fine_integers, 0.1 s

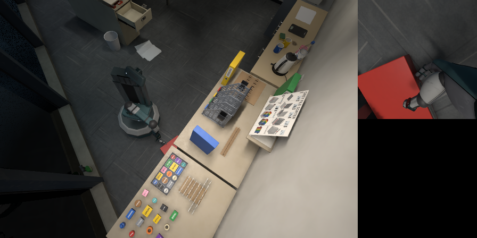R 275 433 75, 31 88 -36, -3 -37 -93, 70, tips 15 5 125, 22 90 126, 4 89 125. Base. Camera 732 667 2286, -36 -5 -93, -22 98 3
27514,43285,7507,-19340,2362,-2855,7014,1496,469,12462,2157,9037,12551,438,8927,12530,0,0,0

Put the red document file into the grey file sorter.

29288,43031,7594,-19282,2562,-3098,6876,1509,455,12461,2312,8769,12558,435,8932,12529,-3,-1,4
